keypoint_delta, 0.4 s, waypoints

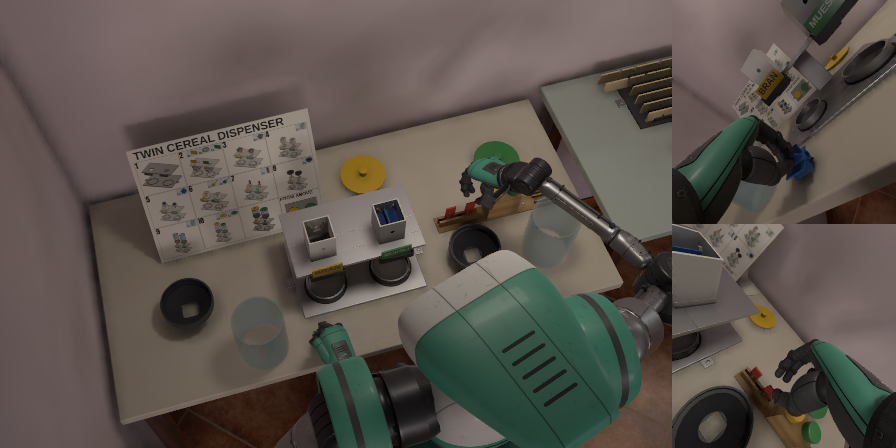R 285 1550 977, -6 100 1, -61 -5 79, 15, tips 15 32 124, 24 61 125, 7 62 125, -10 40 66, -21 39 59. L -57 1659 671, -36 84 40, 27 50 -82, 0, tips 15 -40 124, 25 -52 126, 6 -53 125, -9 -40 60, -21 -39 54. Base. Camera 2464, -2 86 50, 100 2 0

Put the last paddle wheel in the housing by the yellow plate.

R500500500t500500500i500499500m500500500r500500500l500500500 L501479502501501499501501500t503478491i496510496m499510495r500499497l500499498 B500500500
